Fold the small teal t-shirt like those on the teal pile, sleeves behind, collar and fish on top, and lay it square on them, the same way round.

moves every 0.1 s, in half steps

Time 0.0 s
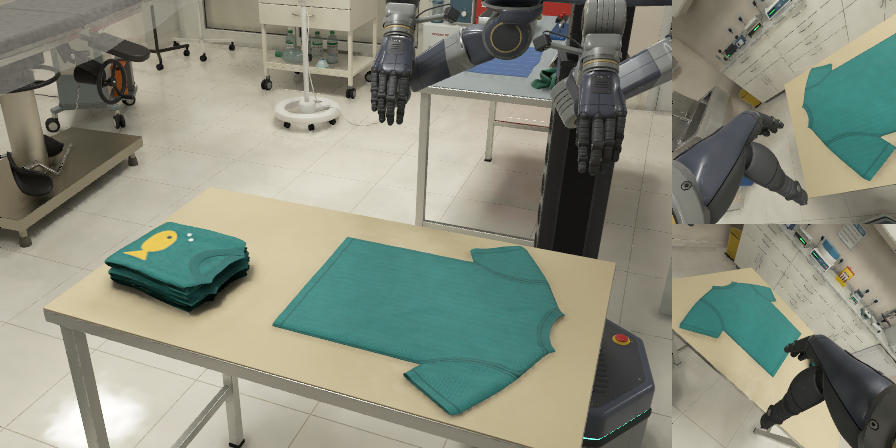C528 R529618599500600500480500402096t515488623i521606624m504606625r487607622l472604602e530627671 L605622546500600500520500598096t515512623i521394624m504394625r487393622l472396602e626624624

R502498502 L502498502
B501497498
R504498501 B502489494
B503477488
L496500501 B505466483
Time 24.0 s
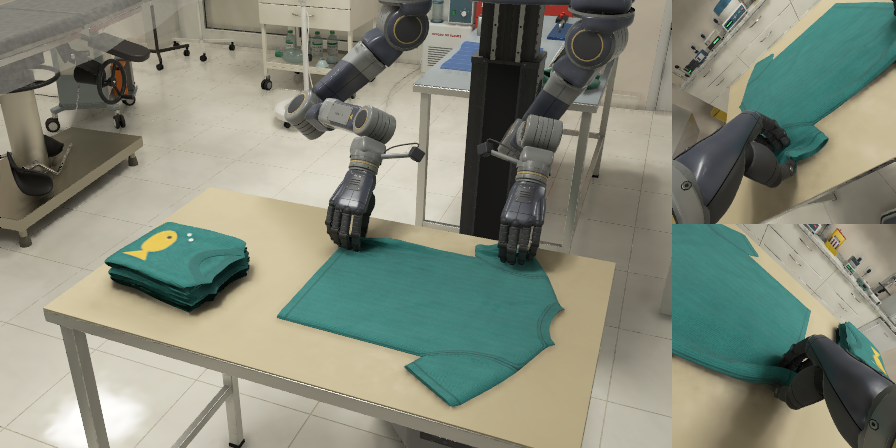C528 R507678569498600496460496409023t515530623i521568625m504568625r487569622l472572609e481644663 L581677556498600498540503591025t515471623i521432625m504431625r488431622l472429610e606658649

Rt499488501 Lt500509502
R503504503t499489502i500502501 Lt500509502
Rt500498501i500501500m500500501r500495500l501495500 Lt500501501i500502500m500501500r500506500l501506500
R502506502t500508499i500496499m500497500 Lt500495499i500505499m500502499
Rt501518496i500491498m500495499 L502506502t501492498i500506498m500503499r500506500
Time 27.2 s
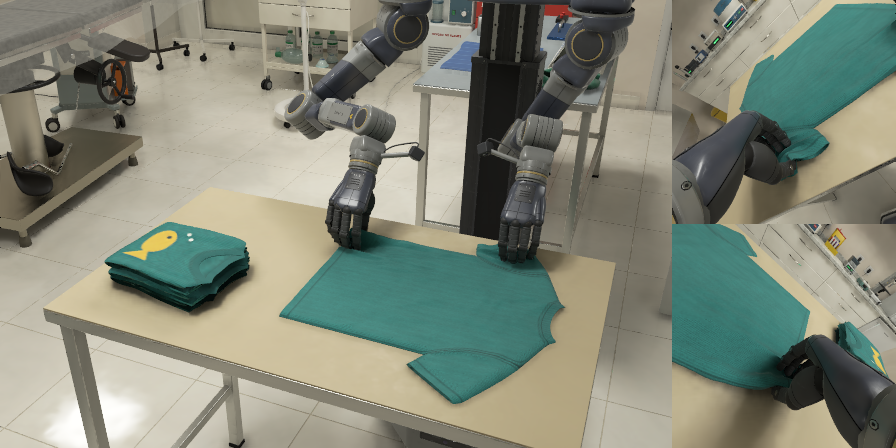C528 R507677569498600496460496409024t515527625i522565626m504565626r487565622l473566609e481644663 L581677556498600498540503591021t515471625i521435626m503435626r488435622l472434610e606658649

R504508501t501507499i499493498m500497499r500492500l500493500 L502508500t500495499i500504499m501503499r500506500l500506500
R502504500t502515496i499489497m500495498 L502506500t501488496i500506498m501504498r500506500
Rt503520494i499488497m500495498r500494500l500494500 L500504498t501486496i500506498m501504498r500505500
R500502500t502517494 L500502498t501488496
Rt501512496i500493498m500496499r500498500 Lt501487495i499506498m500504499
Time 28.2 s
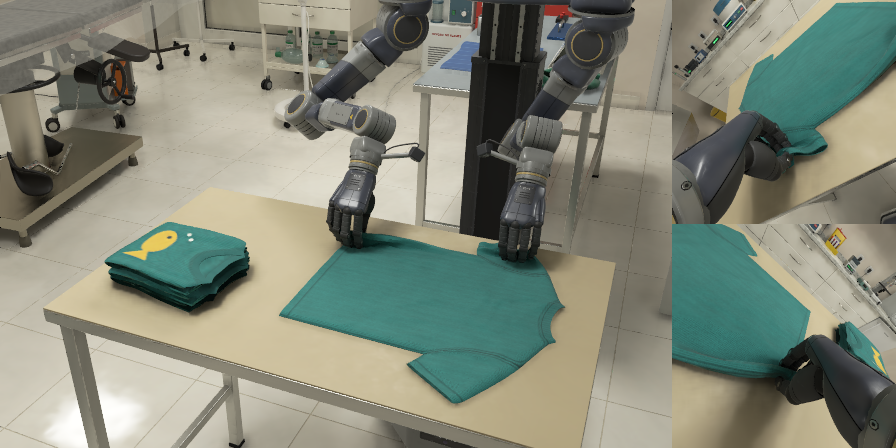C528 R507678569498600496460496409001t516541622i521556625m504557624r487554622l472555609e481644663 L580678556498600498540503591001t515458621i521442624m504441624r488443622l472441610e606658649

Rt499499501i500498500m500500501r500498500l500499500 Lt501496499i500504499
hold
Rt500503499i499497499 Lt501490496i500507498m500503499r500501500
R502504500t501505498i499496499m500499500r500499500l500498500 L500504500t502488495i500508497m500504499l500501500
Rt501508497i499494498m500498499r500499500 L500504498t502486494i499509497
R500502498t501510497i500493498m500497500
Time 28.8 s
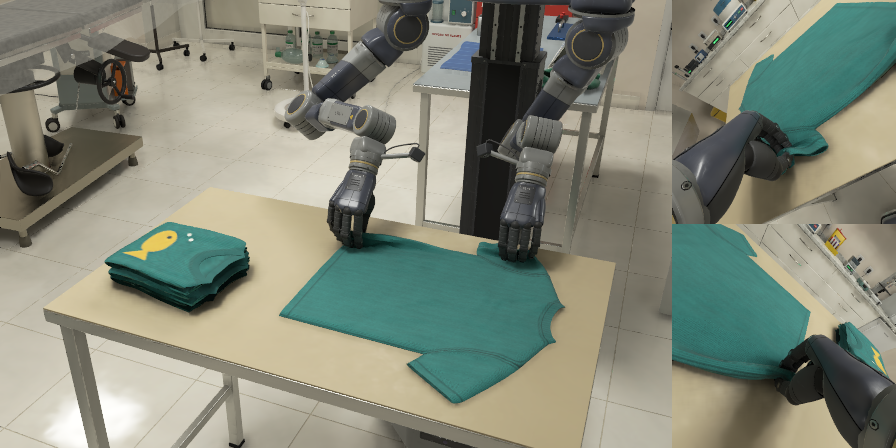C528 R507678569498600496460496409001t515539623i521554625m504556624r487552622l472553609e481644663 L580677556498600498540503591001t516458622i521442624m504443624r488445622l472443610e606658649

Rt502517493i500489496m500496498 Li499510497
Rt502518493 L500504498t502486494m500504499r500501500
R500504500t502518492m500496498r500499500 Lt502485494l500501500
Ri498489496 L502506498
L502506500r500501500
R502502500t503518493l500499500 Li500511496m500504498
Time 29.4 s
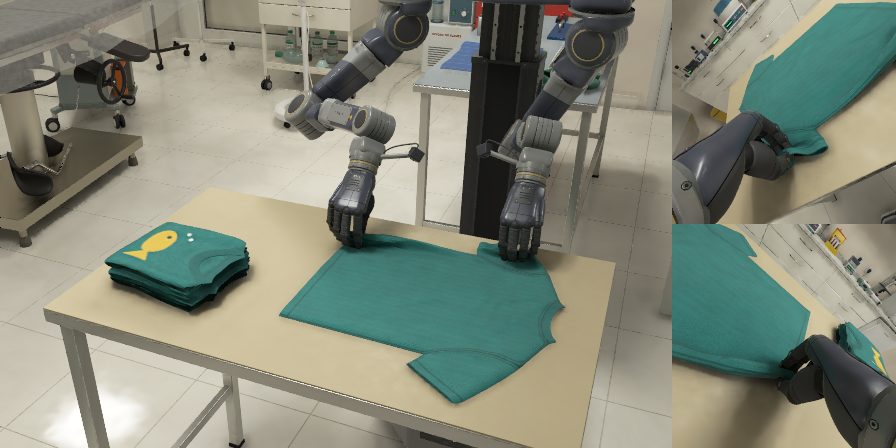C528 R507678569498600496460496409000t514541623i520554625m504554624r487550622l472553609e481644662 L580677556498600498540503591001t516458622i521442625m504443624r488446622l472444610e606658649

Ri499488495r500499500 L502504500
R500504500m501496499
hold
Ri500487495
Rt503519492l500499500
hold
Rt503519492r500499500
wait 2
R502500500502500498500m500496498 L500496500502500498500
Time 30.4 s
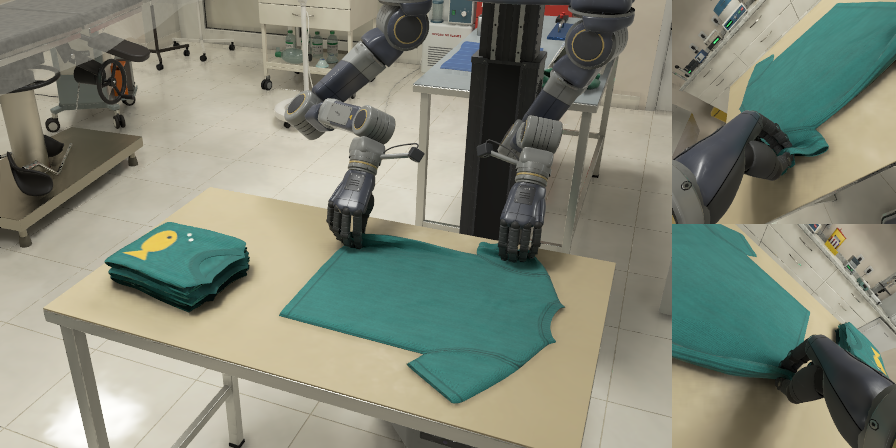C528 R507677569498600496460496409000t514541623i521554625m505554624r487549622l472551609e481644662 L580677556498600498540503591000t516458622i522442625m504443624r488446622l472444610e606658649

R502498500505500497500 L498488498505500497500
R500494500509500498500 L497478493507500497500
R500490498509500498500 L497470493509500498500t501484493l500501500
R500490498509500496500 L496468491509500496500
R500488498512500494500 L495466487511502496500
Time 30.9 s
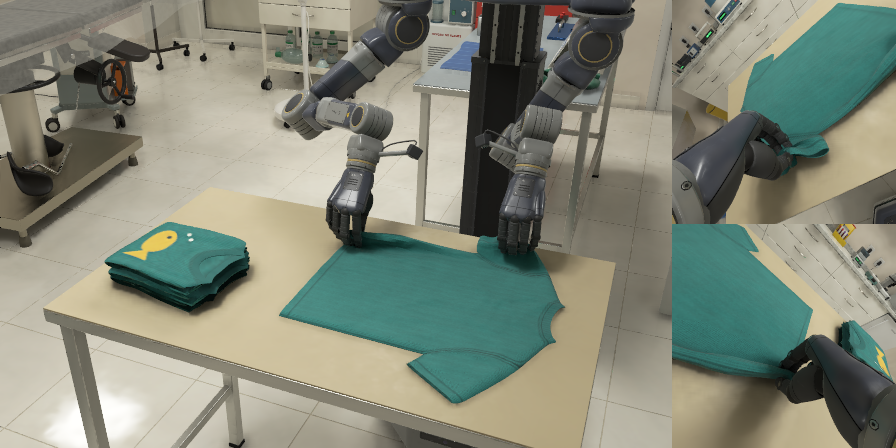C528 R507676568501600503460504409000t514541623i521554625m504554624r487549622l472551609e479642658 L579671554501600505540495591000t516458622i522442625m504443624r488447622l472445610e598658640

R498488498514500493500 L492464480513500495500
R499488496516500493500 L492462473514500493500
R499490494518500494500 L489464469516500493500
R500490492518500492500 L488468464516500493500
R500490492518500492500 L486474462516500493500m501504499
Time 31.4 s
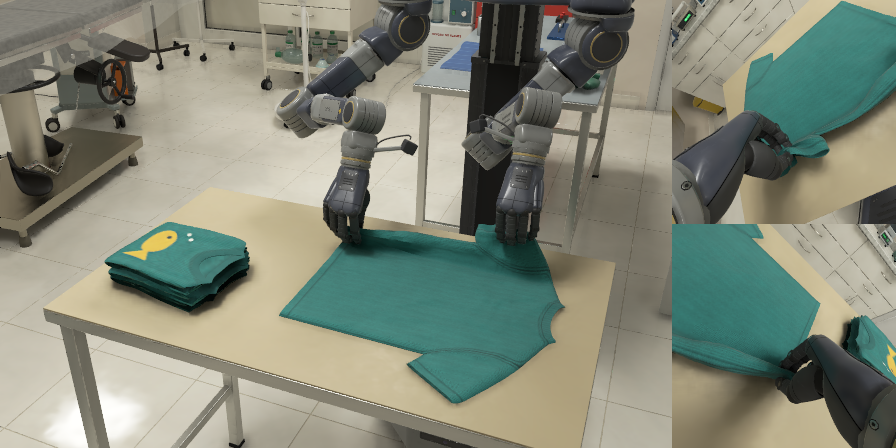C528 R506673567508598519461521411000t514541623i521554625m504554624r487549622l472551609e477637649 L576662547508598519540480590000t516458622i522442625m504444624r488447622l472445610e580646623

R498492491520500492500 L484478462518500494500
R498494491521500490500 L483482459518500492500
R498494491521500490500 L483486457516500491500r500501500
R498496491520500492500 L485490460516500493500m500504498
R498498491520500492500 L486496464513500495500
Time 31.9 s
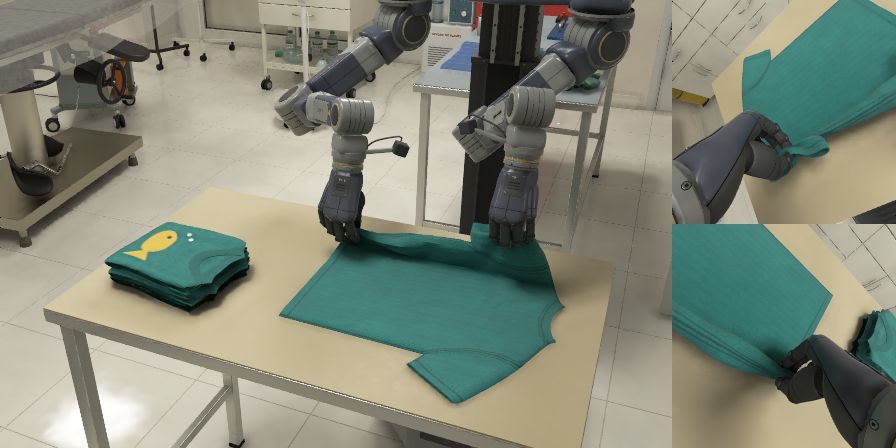C528 R506672565516591538463541417000t514541623i521554625m504554624r487549622l472551609e477632639 L572657536515592535537462584000t516458622i522442625m505444624r488447622l472445610e572634606

R498498491518500492500 L487500466513500495500
R498498491518500492500 L487504468513500495500
R497498493516500493500 L488506471512500494500
R497500495513500495500e504482472 L489508475511500496500
R499500496511500496500 L492508480509500496500
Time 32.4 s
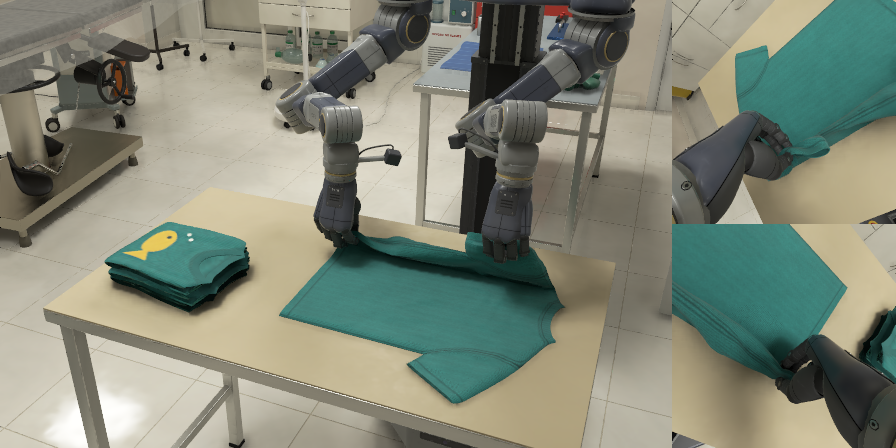C528 R505671563523582552467557425000t514541623i521554625m504554624r487549622l472551609e479627631 L568658527520586547535449579000t516458622i522442625m504444624r488447622l472445610e572627594

R501498496509500496500 L495506485507500497500e501480478
R500498498507500497500 L497504493
hold
L502500502
hold
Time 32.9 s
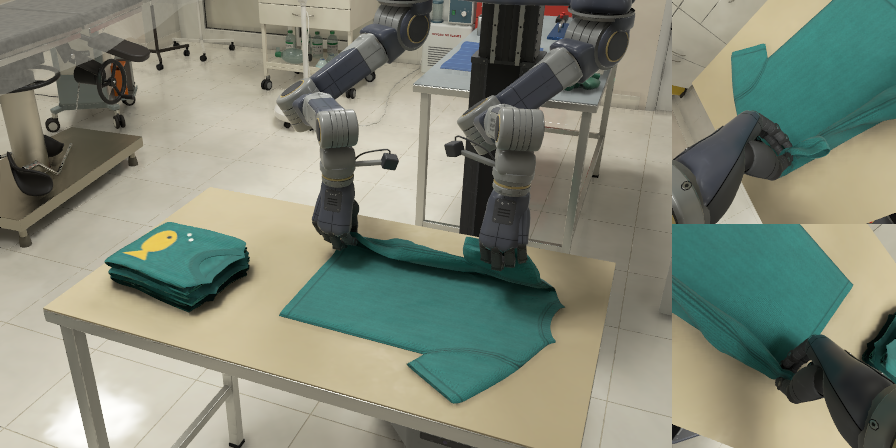C528 R504671563524579556468561428000t514541623i521554625m504554624r487549622l472551609e480625628 L567659525521584549534446577000t516458622i522442625m504444624r488447622l472445610e572625592

hold
hold
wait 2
R502500500 L499502494502500498500
R501500496 L497506487
R498502491502500498500 L494512482504500499500
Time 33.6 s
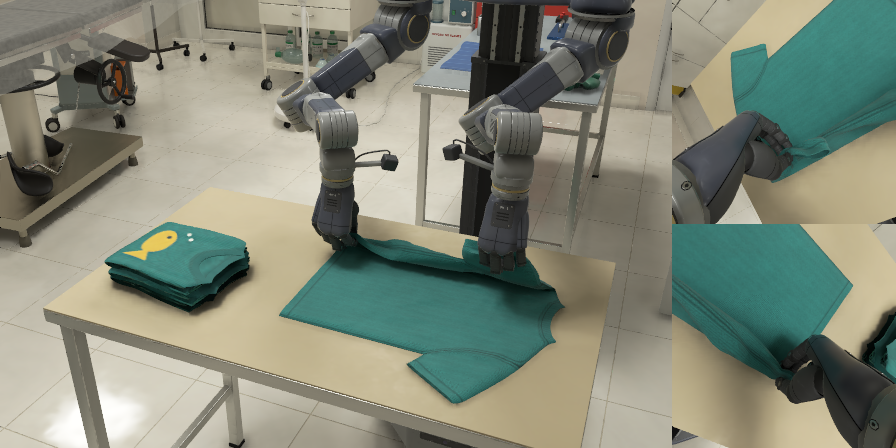C528 R504671562525579556468562428000t514541623i521554625m504554624r487549622l472551609e480625628 L566660523522584551534445576000t516458622i522442625m504444624r488447622l472445610e573624590

R498502491504500499500 L492516480505500497500
R498502491504500499500 L491518475505500497500
R496500491502500498500 L489520475507500497500
R496500489502500498500 L491522477
R496502489502500498500 L493522478502500500500
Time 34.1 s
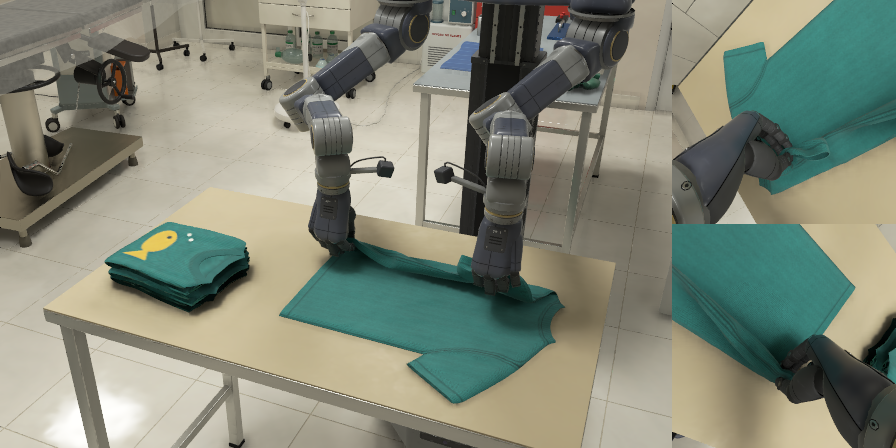C528 R503672559526576559469565430000t514541623i521554625m504554624r487549622l472551609e482624624 L563666516524580555533440573000t516458622i522443625m504444624r488447622l472445610e576620582

R498502491502500498500 L494524482502500500500
R498502491502500498500 L493524484
R497502493502500500500 L494518488500500500500
R499500496502500500500 L497514493
R500500498 L500508498
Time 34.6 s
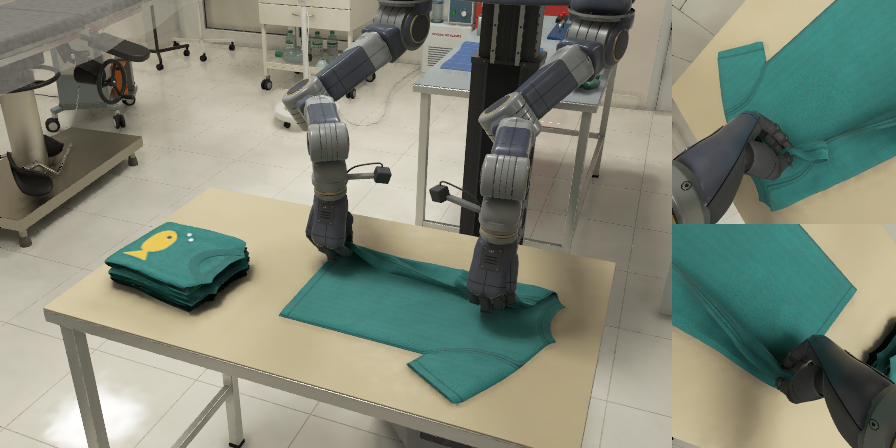C528 R502673557526575561470567432000t514541623i521554625m504554624r487549622l472551609e483622621 L561672513524579556533439572000t516458622i522443625m504444624r488447622l472445610e580618576

hold
hold
R502498502
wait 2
R500500500493500503500 L500500498495500503500
R500500498487500505500t502513495i499491496m500498499r500503500l500503501 L499502496488500506500t501489496i499507497m500501499r500497500l500498500
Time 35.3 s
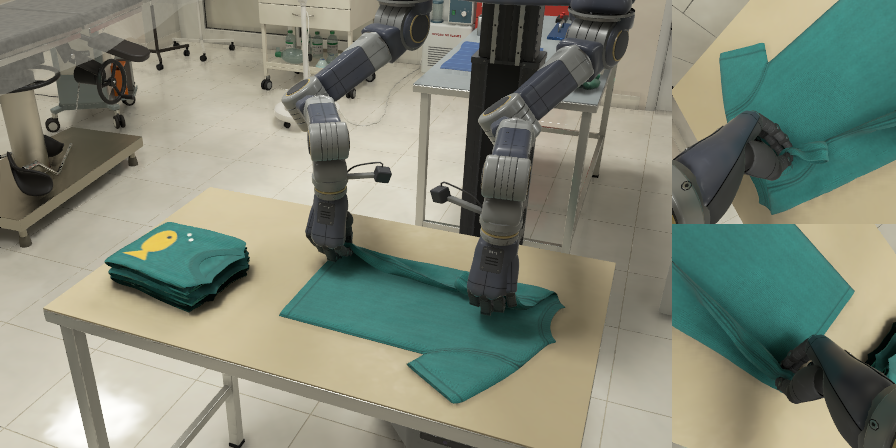C528 R502673556526577558469564430000t514541623i521554625m504554624r487549622l472551609e483623622 L561672512523581554533442574000t516458622i522443625m504444624r488447622l472445610e580619577

R500500498484500507500t501501500i500500499m500503501r500508500l499507501 L498502498487500505500t500501500i499501500m500497501r500493500l500494500
R500500500484500507500t501494501i500505500m500506501r501507499l500508500 L500500500487500505500t499509502i499496501m500494502r500491500l500493500
R500498500484500509500t501489501i500509500m500510501r501509500l500510500 L502498500486500507500t499513502i500493501m500492501r500491500l500494500
R500498500484500509500t501491501i500506500m500505500r500506500l500506500 L502498500486500507500m500495501r500495500l501494500
R502498500484500507500t500491501i500508500m500507500r500510500l501508500e490504518 L500498500487500505500t500508501i500494500m500495500r500494500l501493500
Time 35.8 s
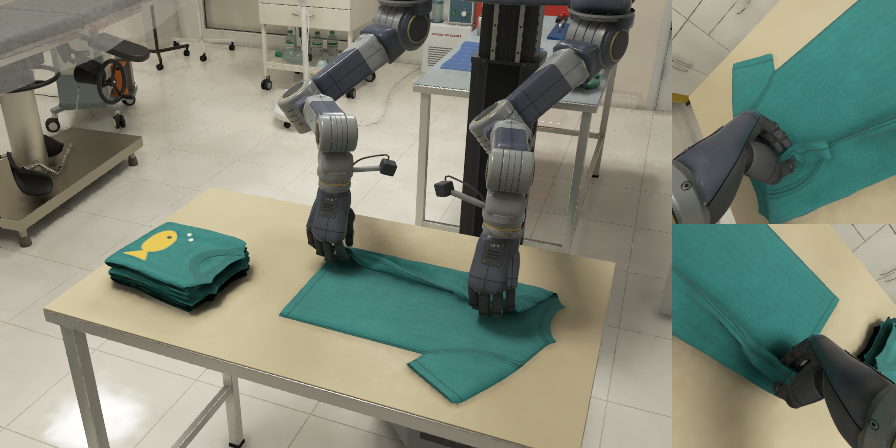C528 R501674555520587546465550421016t515532624i521562625m504562625r488560622l472562610e480626628 L560673511518589542536454581019t515470624i521436626m504436625r488437622l472436610e577624584

R502498498484500507500t500496500i500504500m500503500r500507500 L502500500487500505500t500503500i500497500r500497500
R500496498484500507500t500495500i500505500m500505500r500507500l501507500 L500498500486500507500t500504500i500496500m500496500r500495500l500494500
R500496500484500507500 L500498498486500507500e493512523
R500496500484500507500t500495500i500504500m500505500r500505500l500505500 L500498498486500507500t500505500i500496500m500496500r500495500l500495500
R502498498486500507500i500503500l500504500 L502498500487500505500t500503500r500497500l500497500
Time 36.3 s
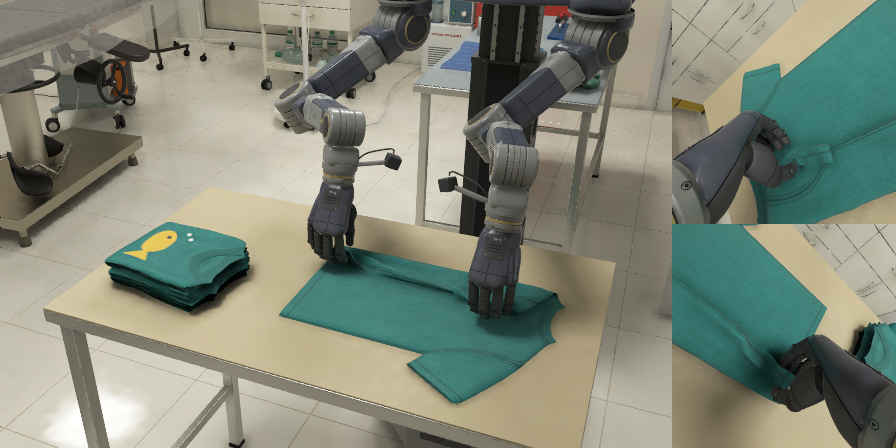C528 R501673554514594532462535414029t515525624i521568625m504569625r488569621l473571609e478629634 L560673510512595530539467586030t515476624i521431626m504431626r488430622l473428610e575628590

R500496498486500507500t500495500i500505500m500505500r500505500l500505500 L502498500487500505500t500504500i500496500m500495500r500496500l500496500
R500496498484500507500 L500496498486500507500t500503500m500497500
R500496500484500507500t500495500i500505500m500504500r500504500l500504500 L500496498486500507500t500505500i500496500m500495500r500496500l500496500
R502496500484500507500m500503500r500503500l500503500 L500496500487500505500m500497500
R502496498484500507500t500495500i500504500m500505500r500504500l500505500 L502498500487500505500t500505500i500496500m500496500r500495500l500496500
